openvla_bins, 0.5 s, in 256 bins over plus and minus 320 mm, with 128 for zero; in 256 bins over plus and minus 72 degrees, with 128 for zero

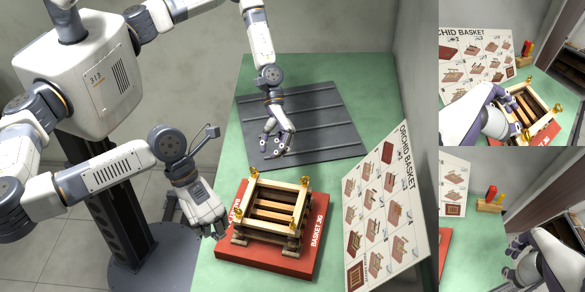R -16 173 991, 5 66 75, 63 56 -53, 21, tips 15 28 125, 24 64 126, 6 65 126, -10 40 67, -21 39 60. L 147 15 1335, -42 90 11, -80 -42 42, 21, tips 15 -28 125, 24 -64 126, 6 -64 126, -10 -41 66, -22 -40 59. Base. Camera 1198, -12 -70 -70

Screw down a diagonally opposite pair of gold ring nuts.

133 124 145 137 143 149 47 128 128 128 128 128 128 128 128 128 128 128 128 128 128 128 137 131 123 151 146 135 49 128 128 128 128 128 128 128 128 128 128 128 128 128 128 128 128 128 128
